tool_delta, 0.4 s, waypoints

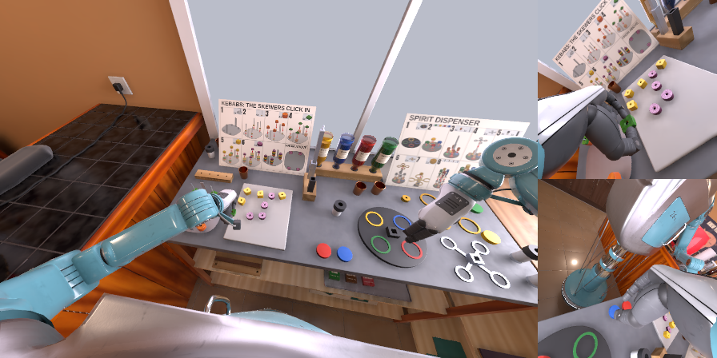R 356 419 185, 0 100 0, -89 0 -46, 10, tips 15 29 124, 16 65 125, 6 44 74. L -126 534 314, 0 100 0, -15 0 -99, 11, tips 18 -29 107, 18 -63 108, 7 -45 63. Base. Head 9 49. Camera 621, 0 75 66, 100 0 0

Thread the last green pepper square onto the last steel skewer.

R500500500500500500501t499500500i499500500m500500499 L412529482500500500489t500495497i501508496m500500500 E500500
